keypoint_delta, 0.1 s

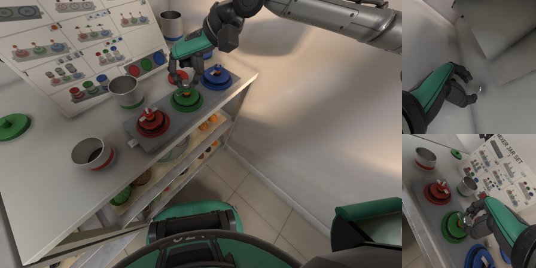R -33 260 316, -6 100 2, -97 -6 22, 19, tips 15 30 124, 24 64 126, 6 64 124, -10 41 58, -22 41 52. L -557 303 429, -16 98 14, -61 1 -79, 38, tips 15 -20 124, 23 -73 125, 6 -73 125, -10 -40 66, -22 -39 60. Base. Camera 352, 3 87 50, 100 -4 0

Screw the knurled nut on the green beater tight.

R499501497484500500520502511t502516495i498491498m500494498r500501499l500500500 L500500500497500497502500504t500500500i500500500m500499500r501500500l500501500 B500500500
